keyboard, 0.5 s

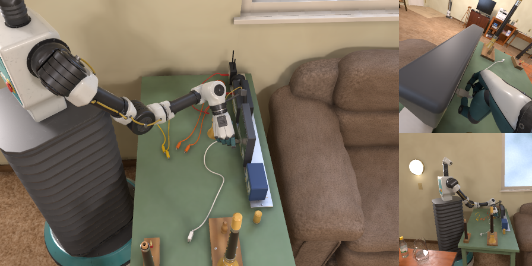R 145 1119 905, 29 96 0, 7 -2 -100, 7, tips 18 32 106, 19 63 107, 6 45 62, -10 42 56, -22 42 51. Base. Camera 1922, 1 76 65, 100 -1 0

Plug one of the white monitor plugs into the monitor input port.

> d3 w1 x7
